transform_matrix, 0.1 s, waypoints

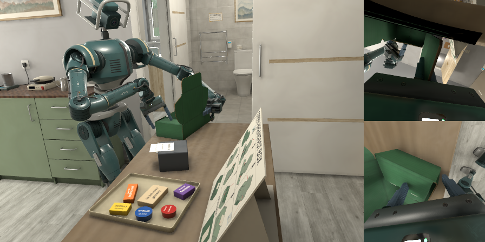R 409 -96 68, 32 23 -92, -80 -45 -39, 86. L 540 99 69, 0 -100 -5, 100 0 -1, 3. Base. Camera 1205 -1227 522, -49 81 -31, 87 50 -6
right matrix: 0.501 -0.804 0.319 0.409 -0.864 -0.448 0.229 -0.096 -0.041 -0.391 -0.920 0.068; gripper: 0.086
left matrix: -0.007 1.000 -0.002 0.540 0.047 -0.001 -0.999 0.099 -0.999 -0.007 -0.047 0.069; gripper: 0.003
base: 0.000 0.000 0.000

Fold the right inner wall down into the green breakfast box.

right matrix: 0.658 -0.713 0.243 0.412 -0.752 -0.609 0.252 -0.104 -0.032 -0.348 -0.937 0.068; gripper: 0.087
left matrix: -0.017 1.000 -0.004 0.541 0.051 -0.003 -0.999 0.099 -0.999 -0.017 -0.050 0.069; gripper: 0.000
